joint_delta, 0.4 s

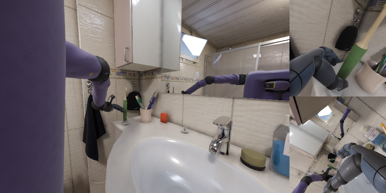R joints 30 23 -20 115 92 -49 60, 451 -47 290, -33 93 15, 93 35 -14, 83, tips 17 -11 104, 26 92 107, 7 92 107. L joints 99 37 136 59 144 49 130, 524 744 110, 82 -23 -53, -26 -97 1, 52, tips 17 -6 105, 26 -74 106, 7 -74 106. Torso joints 368. Head 52 6. Camera 209 73 296, 62 78 -11, 78 -62 0

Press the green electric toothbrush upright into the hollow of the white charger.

R500500500500500500500500 L600502428693487633431501t500500500i500500500m500500500 E501500
